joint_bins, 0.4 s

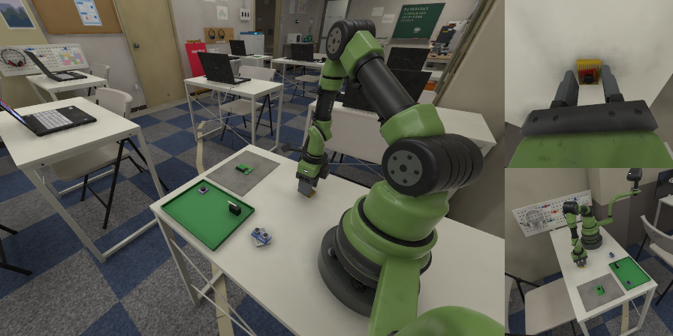R joints 39 55 124 -2 1 -38, 198 -159 26, 0 0 -100, 0 -100 0, 40. Camera 54 311 423, 50 -64 -58, -79 -61 0

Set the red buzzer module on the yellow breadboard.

128 77 138 120 175 112 239
